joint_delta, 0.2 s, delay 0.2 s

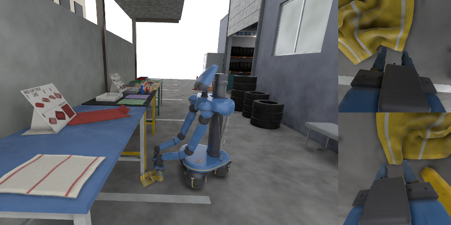R joints -14 17 57 0 -74 -103, 507 -109 64, 0 0 -100, 89 45 0, 45. L joints -19 14 62 0 -75 -80, 478 83 61, 0 0 -100, -99 15 0, 45. Torso joints 80. Base. Camera 573 1786 1232, -10 -96 -26, -100 9 3

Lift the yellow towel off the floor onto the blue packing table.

R496542371500587469500 L496530400500570482500 B500500500
